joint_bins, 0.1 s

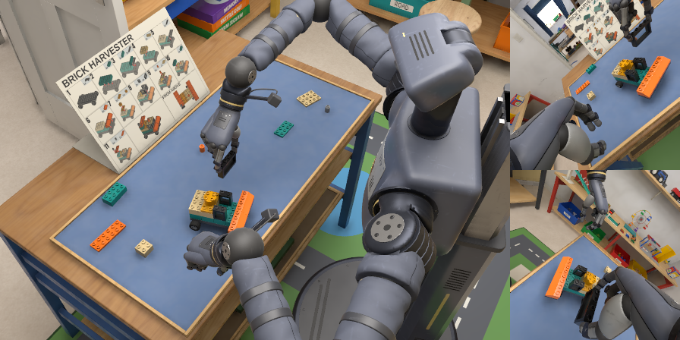R joints 104 39 -103 109 104 -47 -9, 479 -37 898, 0 0 -100, 26 96 0, 39, tips 15 10 125, 15 82 125, 6 45 63, -10 42 56, -22 42 51. L joints 56 79 -52 136 70 -66 32, 424 247 881, -1 0 -100, -90 43 1, 23, tips 15 -28 125, 23 -66 125, 6 -66 125, -10 -41 66, -21 -40 59. Torso joints 566. Base. Camera 191 772 1859, 17 -63 -76, -97 -25 0

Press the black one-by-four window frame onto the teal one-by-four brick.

127 115 130 124 134 128 121 61 128 128 128 128 128 128 128 128 128 128 128 128 128 128 128 128 128 128 128 128 128 128 61 128 128 128 128 128 128 128 128 128 128 128 128 128 128 128 128 128 128 128
